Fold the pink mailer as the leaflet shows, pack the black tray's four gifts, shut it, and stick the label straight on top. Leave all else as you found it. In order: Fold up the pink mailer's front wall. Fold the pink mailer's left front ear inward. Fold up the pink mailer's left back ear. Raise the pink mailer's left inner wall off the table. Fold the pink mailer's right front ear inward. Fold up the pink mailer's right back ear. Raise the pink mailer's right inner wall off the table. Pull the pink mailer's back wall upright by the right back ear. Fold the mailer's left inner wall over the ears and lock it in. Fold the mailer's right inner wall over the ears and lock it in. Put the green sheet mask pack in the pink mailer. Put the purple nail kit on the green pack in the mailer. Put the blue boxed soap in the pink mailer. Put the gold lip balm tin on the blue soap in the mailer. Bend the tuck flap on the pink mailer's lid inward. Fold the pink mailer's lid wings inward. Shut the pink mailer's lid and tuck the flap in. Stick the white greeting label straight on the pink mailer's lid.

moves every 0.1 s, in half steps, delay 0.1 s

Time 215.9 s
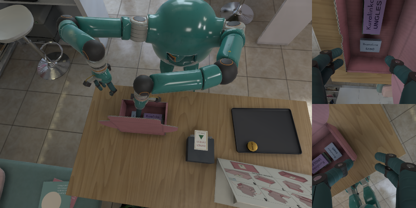C569 R437682333489598486420500560040t500471645i512528647m488528646e397647395 L474695318479598501491499400079t500549645i512452646m488453646e557646332

L605500496500500494500
L604502494500500494500
L604502494501500492500
L603502496
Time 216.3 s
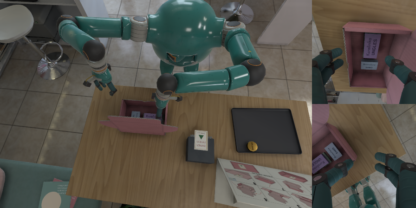C569 R437682333489598486420500560040t500471645i512528647m488528646e397647395 L498695317483599501491499400079t500549645i512452646m488453646e579643328

L604502494502502494500
L604500492500504494500
L602500487500510494500e585502514
L602502480501514496500e581502519
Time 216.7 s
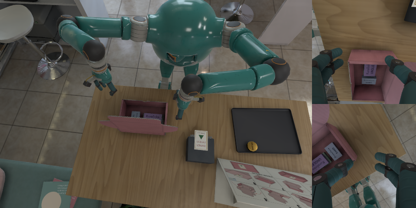C569 R437682333489598486420500560040t500471645i512528647m488528646e397647395 L521695315487599501488500401079t500549645i512452646m488453646e599643328

L599502473501522496500e576510520
L593502466501530498500
L586500463502534501500
L580500461502536501500
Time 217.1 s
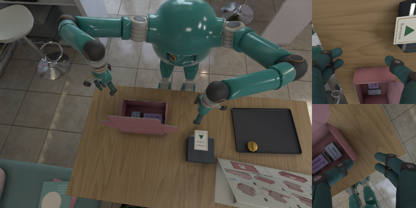C569 R437682333489598486420500560040t500471645i512528647m488528646e397647395 L542696309489599504470501405079t500549645i512452646m488453646e616645332

L576500461502536501500
L574502460502536501500
L574502460501538503500
L574502460501538503500
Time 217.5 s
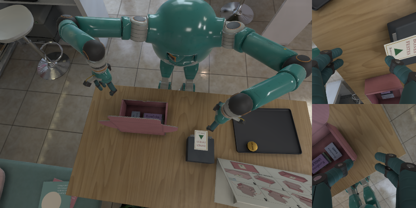C569 R437682333489598486420500560040t500471645i512528647m488528646e397647395 L559696300490599509445502416079t500549645i512452646m488453646e626650336

L574500460500536500500
L574500460500536500500e514504508
L574502460501538503500e512504507
L574502460501538503500
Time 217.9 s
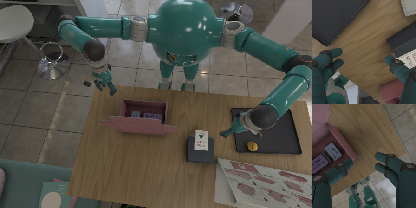C569 R437682333489598486420500560040t500471645i512528647m488528646e397647395 L575696292491599512424501435079t500549645i512452646m488453646e630652338

L576502461502536501500
L574500460500536500500
L574502460499538502500
L574508460501538503500
